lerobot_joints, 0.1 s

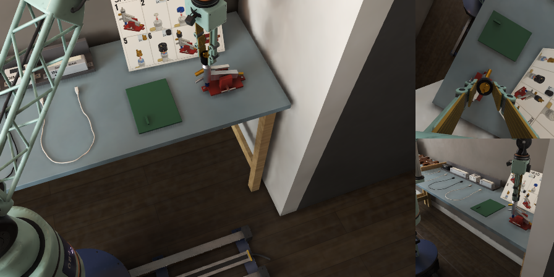R joints -34 44 82 0 54 -168, 768 501 190, 0 0 -100, -38 92 0, 45. Torso joints 156. Base. Camera 467 -473 1210, 16 52 -84, 95 -31 -1
{"j1.pos": -34.2, "j2.pos": 44.2, "j3.pos": 81.9, "j4.pos": -0.2, "j5.pos": 53.9, "j6.pos": -168.0, "grip.pos": 26, "t1.pos": 156.0, "forward.pos": 0.0, "left.pos": 0.0, "turn_left.pos": 0.0}

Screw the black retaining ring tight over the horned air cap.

{"j1.pos": -34.2, "j2.pos": 44.4, "j3.pos": 82.0, "j4.pos": -0.2, "j5.pos": 53.5, "j6.pos": -168.0, "grip.pos": 21, "t1.pos": 156.0, "forward.pos": 0.1, "left.pos": 0.0, "turn_left.pos": 0.0}
